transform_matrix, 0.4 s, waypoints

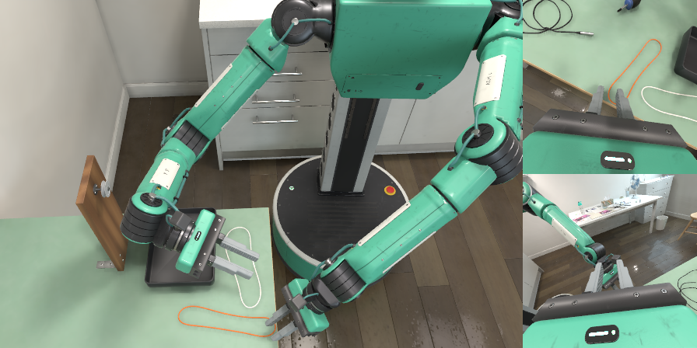R 647 -335 273, 27 91 -31, 96 -28 -1, 26. L 688 -283 33, 28 -65 -71, -92 -40 0, 24. Camera 997 -299 1021, -60 -2 -80, -3 100 0
right matrix: 0.096 0.959 0.266 0.647 0.290 -0.283 0.914 -0.335 0.952 -0.011 -0.306 0.273; gripper: 0.026
left matrix: 0.283 -0.918 0.276 0.688 -0.652 -0.396 -0.647 -0.283 0.703 0.003 -0.711 0.033; gripper: 0.024

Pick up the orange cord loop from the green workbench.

right matrix: 0.095 0.959 0.266 0.647 0.291 -0.282 0.914 -0.334 0.952 -0.010 -0.306 0.273
left matrix: 0.285 -0.914 0.289 0.691 -0.649 -0.406 -0.644 -0.291 0.706 -0.004 -0.708 0.012
